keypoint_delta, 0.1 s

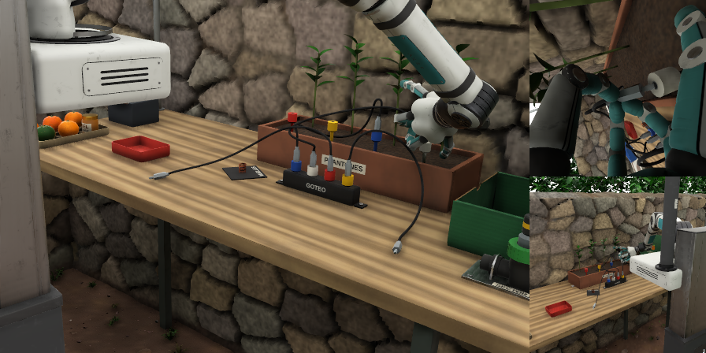R 340 312 1288, -16 40 90, -84 43 -34, 6, tips 0 -10 133, 89 -29 145, 6 11 132, -6 7 133, -89 -29 146. Base. Camera 476, 1 33 95, 100 -4 0

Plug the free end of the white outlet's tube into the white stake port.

R503504498495503498505498502t500509493i500500500m496491494r505495494l500500499 B500500500
